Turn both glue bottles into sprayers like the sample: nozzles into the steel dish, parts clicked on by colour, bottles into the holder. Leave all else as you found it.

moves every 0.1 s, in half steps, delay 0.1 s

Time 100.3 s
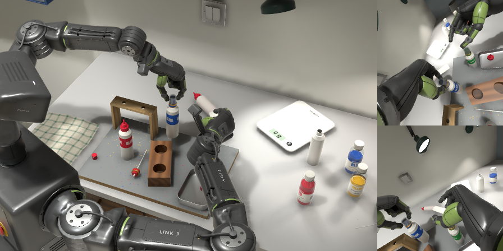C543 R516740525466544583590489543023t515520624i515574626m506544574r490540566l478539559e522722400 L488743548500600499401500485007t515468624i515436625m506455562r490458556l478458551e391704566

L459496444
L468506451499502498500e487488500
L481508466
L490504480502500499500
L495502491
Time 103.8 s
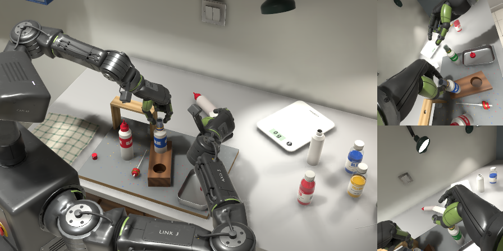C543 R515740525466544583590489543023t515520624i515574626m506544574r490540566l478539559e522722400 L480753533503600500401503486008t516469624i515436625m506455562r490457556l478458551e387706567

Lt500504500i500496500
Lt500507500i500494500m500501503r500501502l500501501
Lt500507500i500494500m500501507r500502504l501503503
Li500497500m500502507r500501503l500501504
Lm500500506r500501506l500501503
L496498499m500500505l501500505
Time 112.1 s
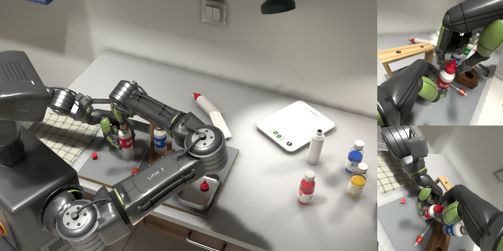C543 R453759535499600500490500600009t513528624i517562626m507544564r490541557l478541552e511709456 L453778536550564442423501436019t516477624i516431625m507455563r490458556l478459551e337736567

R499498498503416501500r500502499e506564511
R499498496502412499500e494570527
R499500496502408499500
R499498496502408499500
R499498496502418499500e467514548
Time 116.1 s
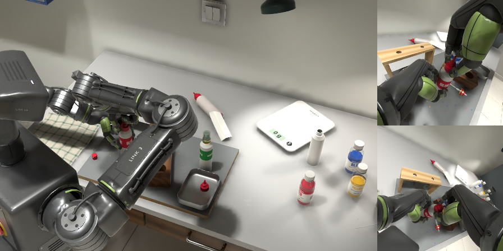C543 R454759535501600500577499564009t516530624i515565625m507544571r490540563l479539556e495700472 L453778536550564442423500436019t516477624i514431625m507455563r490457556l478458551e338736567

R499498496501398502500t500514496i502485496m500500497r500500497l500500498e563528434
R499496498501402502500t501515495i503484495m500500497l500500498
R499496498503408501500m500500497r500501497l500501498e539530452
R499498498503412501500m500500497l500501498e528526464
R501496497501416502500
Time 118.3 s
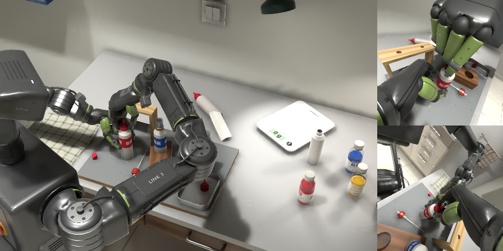C543 R454758534500600500401500512013t515528624i515567626m507545563r490543557l478542551e505726468 L453778536550564442423501436019t514477624i515431625m507455563r490457556l478458551e337736567

R500498500499560498500i500504500m500499506r500498504l500498503e528482457
R500498500502578499500m500498507r500498506l501497504
R499498498502586499500m500499507l500499505e528456449
R499496498501590502500m500500505r500501503e516436459
R499498498501586502500m500500502r500500502l500500503
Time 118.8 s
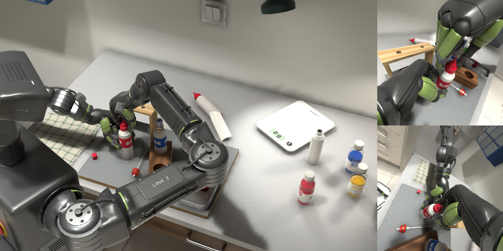C543 R454758535501600500428501569020t515522624i515572626m507543572r490541563l478539557e512720458 L453778536549564442423500436019t514477624i515431625m507455563r490457556l478458551e337736567

R497500499501582502500m499501502r500500502
R497498499500584500500e488466508
R500496500500586500500r500499501l501500501
R500496500501590502500r500499501 Lt502481495
R500498500500598500500
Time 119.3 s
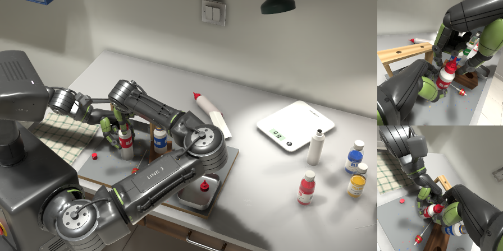C543 R454759535501600500500500600020t515522624i515572626m506544574r490541565l479539559e511707457 L453778536549564441423500436019t514477624i515431625m507455563r490457556l478458551e337736567

R499498498500602500500i500499500
R501498497500606500500
R501498497500606500500t500505500i500494500
R499498498500600500500e428488563
R499498496499590498500t500505500i500494500
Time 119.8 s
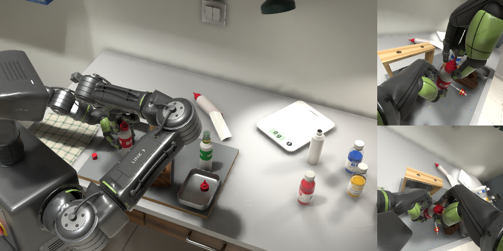C543 R454758535500600501582499557017t515525624i515569626m506544574r490540566l479539559e496701472 L453778536549564442423500436019t515477624i515431625m507455563r490457556l478458551e338736567

R499498496499566498500t500504500i500494500
R501500496498540501500t500505500i500494500
R501500496498518501500t500501499i500497499
R499500496500502500500t501507498i501492497m500500499r500500499l500500499
R499500498500484500500t502514496i502486495m500500497r500500497l500500497
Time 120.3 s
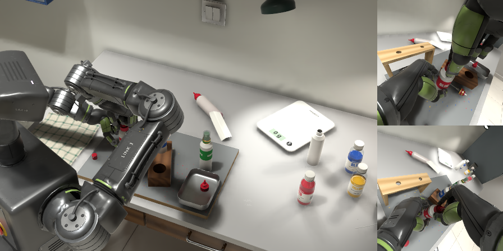C543 R454758535501600501598499517012t515527624i515564626m506544574r490540566l479539559e485701480 L453778536549564441423500436019t515477624i515431625m507455563r490457556l478458551e338736567

R499498498500462500500t502518495i502483494
R501496497501438502500m500500497r500500497l501500497
R501496497501418502500t501516495i503485495m500500497r500500497l501501498e554498453
R499498498500406500500t500510497i502490497m500500497l501501498
R499496496500400500500m500500497r500500497l500500498e564512438
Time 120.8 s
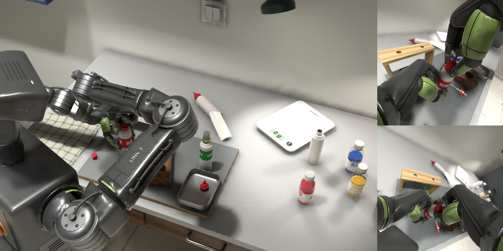C543 R454759535501600501576499565009t516529624i516563625m506544570r490540561l479540555e494700474 L453778536550564442423500436019t515477624i515431625m507455563r490457556l478458551e338736567

R499496496501398502500t500512497i501488497m500500497l500500498
R499498498501400502500t500514496i501487496m500500497r500501497l500500498
R501498497502404499500t501516496i502485495m500500497l500501498e544534448
R501496496501408502500t501517495i503484494m500500497e532522456
R499496496501414502500m500500497r499501499l500501499
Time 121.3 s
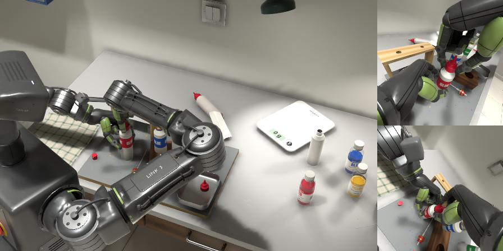C543 R454758535501600500493500600010t516529624i515563625m506544565r491541557l479541552e510707458 L453778536550564442423500436019t516477624i515431625m507455563r490457556l478458551e338736567

R499498498501418502500m500501498l500501499
R502496499500418500500i502484495r499501499e509566508
R501496497500412500500e498584526
R501498496500408500500t500514496i502486496r500501499
R501498496500408500500t500514496
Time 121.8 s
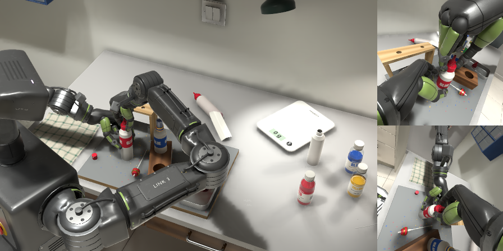C543 R454758535501600500423501563010t516529624i515563625m506545563r490542556l478542551e513721458 L453778536549564442423500436019t516477624i515431625m507455563r490457556l478458551e337736567

R499498496500414500500e468512550 Le501500502
R499496496502436499500
R501496496502460499500t499510497i501489496
R501498496500482500500t499509498i501490497
Rt499506499i501493498r500501500
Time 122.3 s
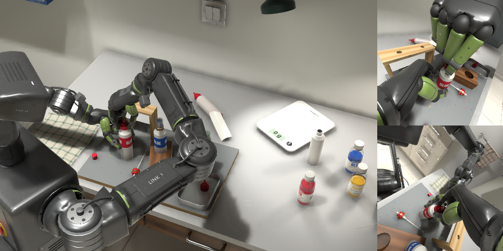C543 R454758534501600500401501511010t516529624i515563625m506545563r490542556l478542551e505727468 L453778536550564442423500436019t516477624i515431625m507455563r490457556l478458551e338736567

hold
Rt500508498
Rm500500501
R501498496
Rt500505499i501495499
Rt500501500i500499500m500500499
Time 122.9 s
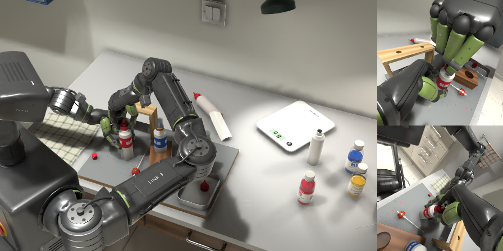C543 R454758534501600500400501509011t515528624i515563625m506545563r490543556l478542551e505727468 L453778536550564441423500436019t516477624i515431625m507455563r490457556l478458551e338736567

Rt500498500i500501500
Rt500496500i500503500
Rt500494500i500506500m500500501r500499501l500500501
Ri500506500m500499505r500498503l500498504
R499498496t500498500m500499506r500497504l500499503
Rm500500506r500499506l501498505
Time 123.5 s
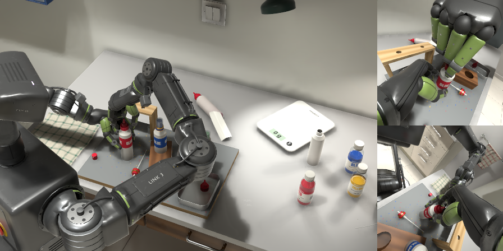C543 R454758534501600500400501509020t515523624i515569626m506545564r490542557l478541552e505727468 L453778536550564442423500436019t515477624i515431625m507455563r490457556l478458551e338736567

R501498497500502500500m500500506r500499505l500500503
R501498497500510500500m500499505r500499503l500500503
R499498498500526500500m500499504r500500502l500500502
R500498500502552499500m500500502r500500502e525486467
R503498501502574499500
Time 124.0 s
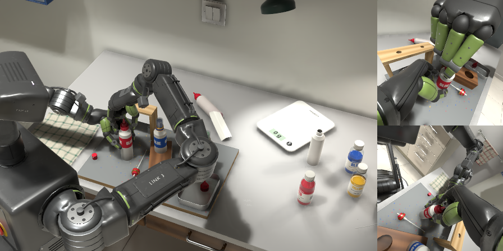C543 R454758534501600499402501518020t515522624i515571626m506543573r490540564l478540558e507727467 L453778536550564441423500436019t515477624i515431625m507455563r490457556l478458551e338736567

R502498499502586499500l501500501e530462449
R499498498501590502500r500500501e520444456
R499496498501588502500
R500496500501586502500
R499498498500586500500e489456504
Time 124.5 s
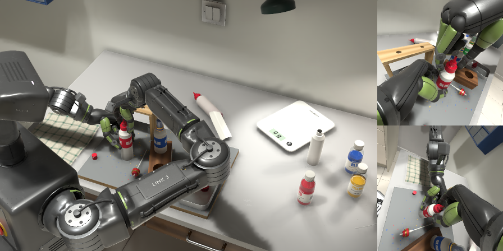C543 R454758535501600500443501582020t515522624i515571626m506544574r490540566l479540559e513715455 L453778536550564442423501436019t515477624i515431625m507455563r490457556l478458551e338735567

R499498498500588500500e483476520
R500498500501592502500
R500498500501598502500
R499498498500604500500
R499498498499606498500e432464570
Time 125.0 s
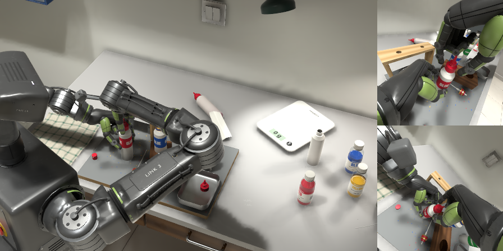C543 R454758535500600500525500597020t515522624i515571626m506544574r490540566l479540559e507706461 L453778536549564441423500436019t515477624i515431625m507455563r490457556l478458551e338735567

R499498498499606498500t500505500i500494500
R501498497500602500500
R501498496500590500500t500505500i500494500
R499498496500568500500t500505500i500494500e451500538
R499498496498544501500t500499500i500494500
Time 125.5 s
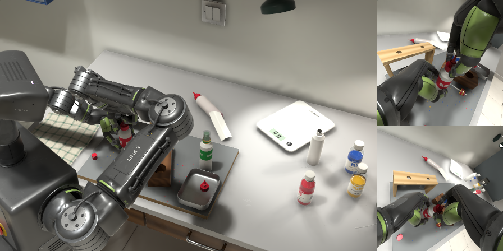C543 R454758535500600502593499537013t515526625i515566626m506544574r490540566l479540559e490701477 L453778536550564442423501436019t515477624i515431625m507455563r490457556l478458551e338735568

R499498496498520501500t500503499i500496499
R499500498500502500500t501510497i501490496m500500498r500501498l500500499
R499498498500484500500t502518495i502486495m500500497r500500497l500500497
R501498497500466500500t503518495i503484495m500500497r500500497
R501496497500440500500i503484495m500500497r500500497l501500498
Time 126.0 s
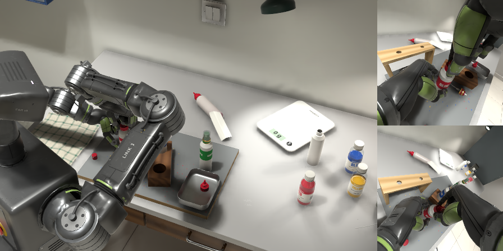C543 R454758535501600501598499519010t515528624i515563625m506544573r490540565l479540559e486701480 L453778536549564441423500436019t515477624i515431625m507455563r490457556l478458551e338736568

R499496498500418500500t502517495m500500497r500500497l501501498
R499498496500406500500t501517495m500500497r500500497l501501498e563502442
R501496496501402502500m500500497r500500497l500500498
R501496496501400502500m500500497r500500497l500500498
R499498498500400500500e558532438
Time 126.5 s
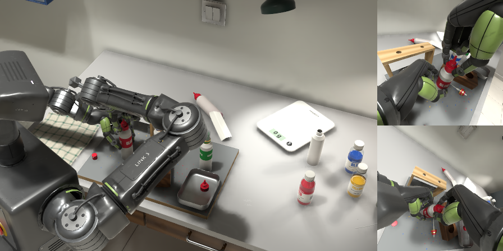C543 R454758535501600500563499577010t516529624i516563625m506544568r490540560l479541555e501702467 L453778536550564442423500436019t515477624i515431625m507455563r490457556l478458551e338735568

R499496498502404499500m500500497r500501498l500501498
R499496496501410502500e531524459
R499498496501414502500
R499496498501416502500m500501498r499501499l500501499
R501496497500418500500
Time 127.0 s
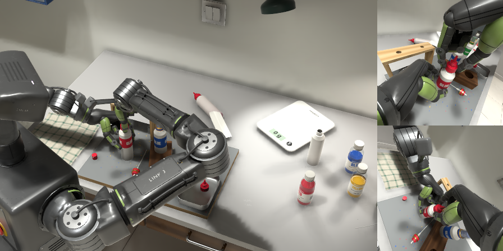C543 R454758535501600500478500598010t516529624i516563625m507544564r491541557l479541552e512710455 L453778536550564442423501436019t515477624i515431625m507455563r490457556l478458551e338735567

R501496497500416500500e497538518
R499496496500414500500r500502499 Lt500481495
R499492496500412500500
R500490494500414500500e470522550
R500490494502430499500e470508545
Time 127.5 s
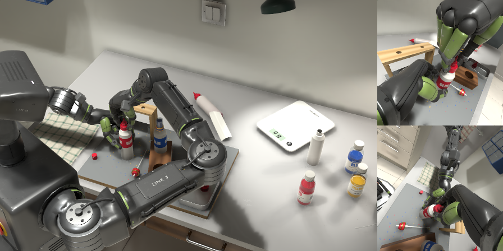C543 R454758534501600499411501546010t516529624i516563625m507545562r490543556l478542551e510722461 L453778536550564442423501436019t515477624i515431625m507455563r490457556l478458551e338735567

R499490496502452499500e475504535
R499492498500476500500e484498522
hold
hold
hold
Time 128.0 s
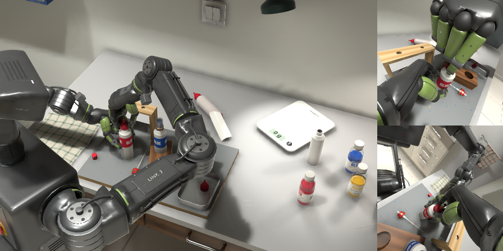C543 R454757534500600500400500509010t516529624i516563626m507545562r490543556l478542551e505723468 L453777536550564442423501436019t515477624i515431625m507455563r490457556l478458551e338735567

R501498497
R501502497t501513497i501487496
R501502497t500504499i500496499
Rt500499500i500501500
Rt500497500i501503500
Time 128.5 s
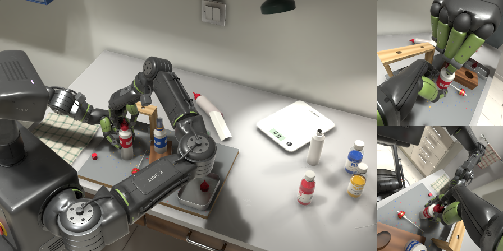C543 R454758534501600500400501509011t515528624i515564626m507545562r490543556l478542551e505724468 L453778536550564442423501436019t515477624i515431625m507455563r490457556l478458551e338735567

Rt500495500i500505500
Rt500494500i500507500m500499505r500498504l501498503
Rt500497500m500498507r500499503l500499503
Ri500502500m500499508r500498507l501498505
Rm500500506r500500504l500499503
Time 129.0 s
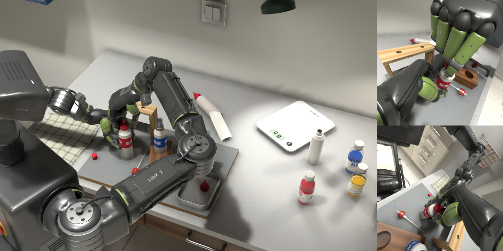C543 R454757534501600500400501509020t515522624i516572626m507543568r490542559l478541554e505724468 L453778536549564442423500436019t515477624i515431625m507455563r490457556l478458551e338735567

R499500498500508500500m500500505r500500504
R499498498502520499500i499500500r500500502l500500502
R501498497502542499500r500500502
R501498497500562500500r500500502
R499498498500580500500l500500502e529468451
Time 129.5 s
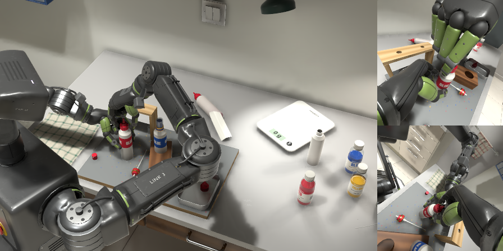C543 R454758534501600500405501532020t515522624i515571626m507543574r490541564l478540558e508723465 L453778536549564441423500436019t515477624i515431625m507455563r490457556l478458551e338735567

R499498498502588499500r500499501
R499498498503586501500r500499501e511432461
R499498498501582502500
R499496498501580502500l501499500
R499498498501580502500
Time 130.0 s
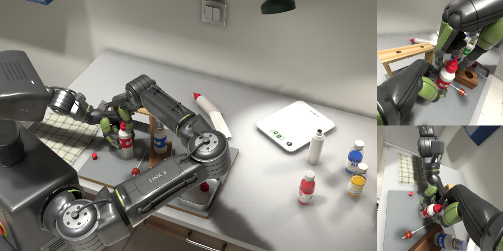C543 R454758535501600500449501586020t515522624i515571626m507543574r490540566l478540559e513709454 L453778536549564441423500436019t514477624i515431625m507455563r490457556l478458551e338735567

R499498498500580500500t500505500i500493500e482482523
R500498500500582500500
R500498500501582502500i500493500
R499496498500566500500t500504500i501493500
R499496498500546500500t500501500i501493500
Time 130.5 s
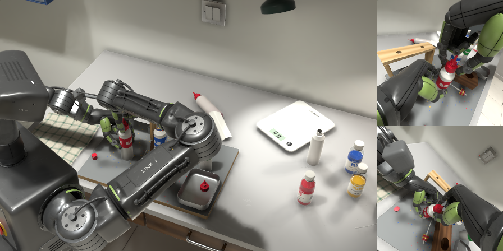C543 R454758535500600501528499596012t515527624i515565626m507543574r490540566l479539559e506701460 L453778536549564441423500436019t514477624i515431625m507455563r490457556l478458551e338735567

R501498497500524500500t501505499i501493498r500500499
Rt501512496i501488495m500500497r500500497l500501498
R499498498500490500500t502519494i503484493l501500497
R499498498500474500500i503484494m500500497r500500497l501500497
R499496496500450500500m500500497r500500497l501500497
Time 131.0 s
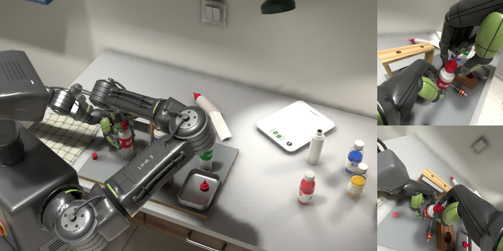C543 R454758535501600500537499593010t515528624i516562625m507543571r490540564l479539557e503699463 L453778536549564441423500436019t514477624i515431625m507455563r490457556l478458551e338735568

R499496496500430500500i502483494m500500497r500500497
R501496496501420502500m500500497r500500497l500500498
R501498496501418502500m500500497r500500497l500500498
R499500498500418500500
R499498498502418499500m500500497r500501498l500501498
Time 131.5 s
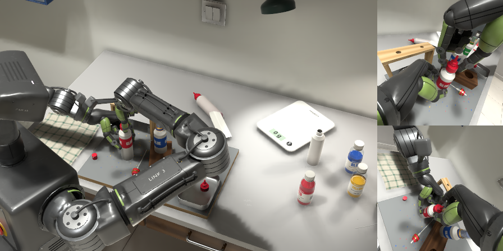C543 R454758535500600500471500596010t516528624i515562625m507544567r491540559l479539554e512708455 L453778536550564442423501436019t514477624i515431625m507455563r490457556l478458551e338735567

R499498496502416499500
R501496496500412500500
R501496496500410500500m500501498r499501499l500501499
R501494496500414500500
R498494494502424499500
